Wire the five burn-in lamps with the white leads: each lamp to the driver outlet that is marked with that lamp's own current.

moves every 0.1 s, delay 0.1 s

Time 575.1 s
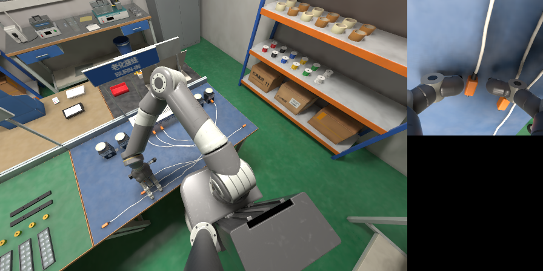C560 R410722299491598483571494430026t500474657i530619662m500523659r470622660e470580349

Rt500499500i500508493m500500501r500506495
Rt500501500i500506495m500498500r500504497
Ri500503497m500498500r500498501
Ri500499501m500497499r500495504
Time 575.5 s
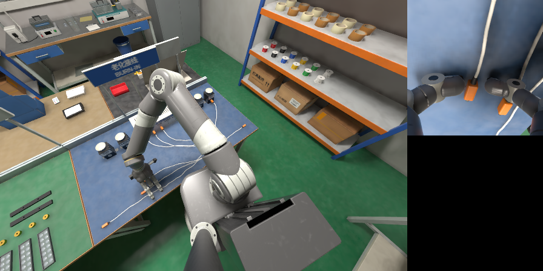C560 R410723299491598483571494430024t500475657i530618663m500522659r470621660e469582349

Rt500502499i500497502r500492506
Ri500498502m500498500r500492505
Rt500502500i500497502m500498500r500494504
Rt500502500i500495503r500495503
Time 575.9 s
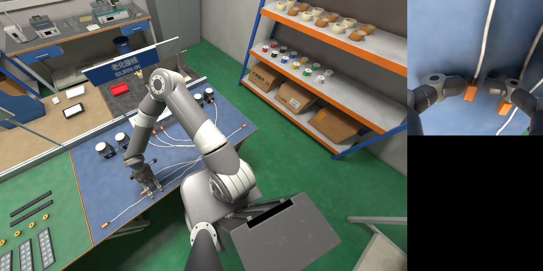C560 R410723299491598483571494430020t500477657i530617664m500519658r470612667e469581349

Rt500502500m500498500r500496502
Rt500502500i500494504r500496502
Rt500502500i500492505m500498500
Rt500502500
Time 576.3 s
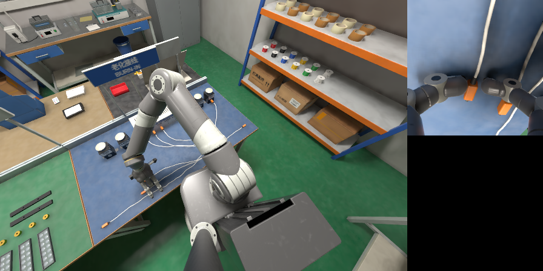C560 R410723299491598483571494430016t500478657i530615665m500517659r470606670e469581349

Rt500502500i500492505m500498500
R499501501t500502500
Rm500498500
Rt500502500
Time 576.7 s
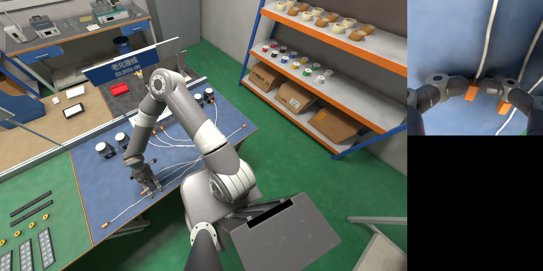C560 R410723299492598483571494430012t500480657i530613666m500516659r470605671e469582349

hold
Rt500502499m500498499
Rt500502499
hold
Rm500498500
R499499501t500503499m500496499r500501500
R499488501501502501500t500508497i500494504m500489495
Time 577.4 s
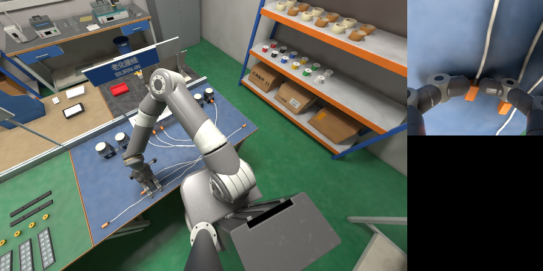C560 R410723299492598482571493430010t500482657i530613666m500515659r470605671e469582350

R497476501500506501500t500513493i500493504m500481489r500499501
R493471502499511500500i500492504r500494503
R488473504498516499500t500511494i500492505m500484491r500493504e511487500
R482477505498518499500t500512493i500494504m500482490r500493504e507492500
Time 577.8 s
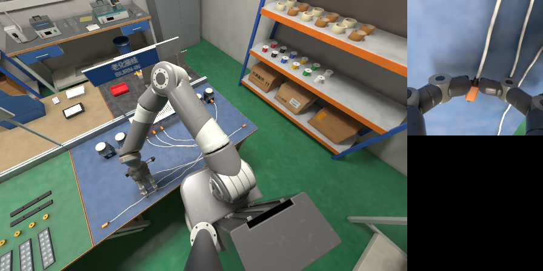C560 R407713300489598483561493421008t500483658i530604671m500514659r470603672e473575349

R478481506498518499500t500514492i500494503m500480488r500494503
R474486508497518499500i500494503m500479487r500495502
R472490509497518499500t500515491m500478487
R471494509498518500500
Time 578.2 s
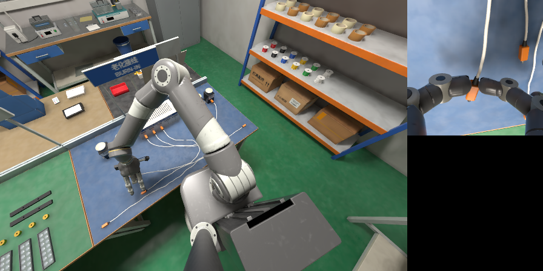C560 R397705303486598483537489408008t500483658i530596676m500514659r470596676e474573348

R472496509498518500500
R472498510498518500500
R471500511498518501500
R471502512498518501500
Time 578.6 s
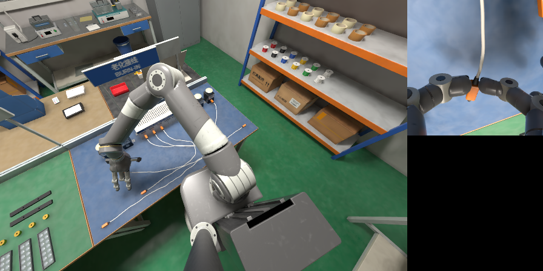C560 R384704307482597484509486401008t500483658i530595676m500514659r470595676e470575346

R472503511497518501500
R473505512498518501500
R473506513498518502500
R473507512498518502500
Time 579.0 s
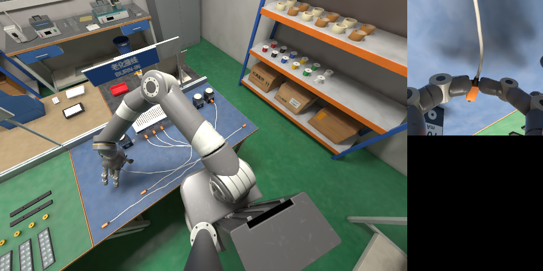C560 R371705312477596486482482403008t500483658i530595676m500514659r470595676e464580344

R474508513498518502500
R474509513499518502500
R476512515499518502500
R477513515498518502500e488515494
